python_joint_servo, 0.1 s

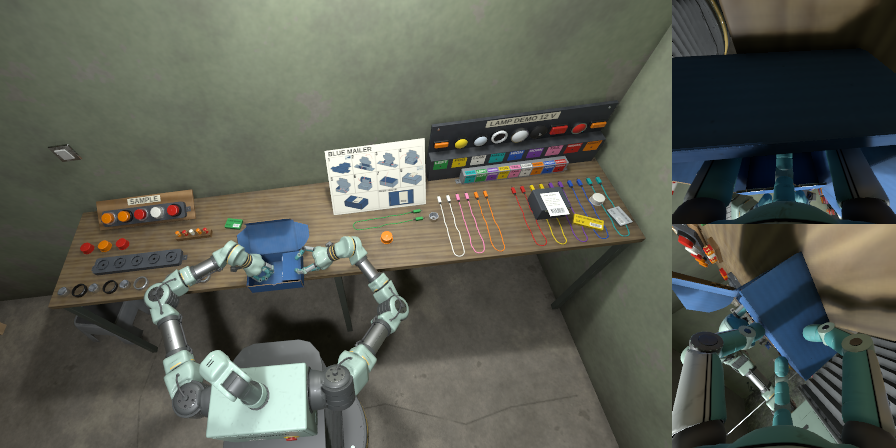R joints 58 38 -43 90 -94 87 -16, 535 -84 916, 0 89 -46, -86 -23 -45, 48, tips 0 -33 145, 27 18 145, -28 12 145. L joints 94 30 -93 93 -106 83 67, 543 61 864, 7 -33 -94, 88 47 -10, 0, tips 0 4 142, 3 -6 143, -7 -4 146. Torso joints 245. Base. Camera -159 -321 2238, 55 5 -83, -6 -99 -10
right.servo_j([1.007, 0.657, -0.746, 1.571, -1.640, 1.513, -0.288])
right.gripper.move(0.048)
right.move_thumb(0.000, -0.033, 0.145)
right.move_index(0.027, 0.018, 0.145)
right.move_middle(-0.028, 0.012, 0.145)
left.servo_j([1.635, 0.524, -1.616, 1.625, -1.845, 1.450, 1.175])
left.gripper.move(0.000)
left.move_thumb(0.000, 0.004, 0.142)
left.move_index(0.003, -0.006, 0.143)
left.move_middle(-0.007, -0.004, 0.146)
torso.move(0.245)
base.move(0.000, 0.000, 0.000)

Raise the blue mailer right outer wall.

right.servo_j([1.001, 0.654, -0.746, 1.567, -1.640, 1.506, -0.289])
right.gripper.move(0.029)
right.move_thumb(0.000, -0.025, 0.144)
right.move_index(0.018, 0.010, 0.142)
right.move_middle(-0.017, 0.010, 0.143)
left.servo_j([1.610, 0.517, -1.627, 1.619, -1.847, 1.441, 1.176])
left.move_thumb(0.000, -0.003, 0.139)
left.move_index(-0.008, 0.005, 0.136)
left.move_middle(0.010, 0.005, 0.135)
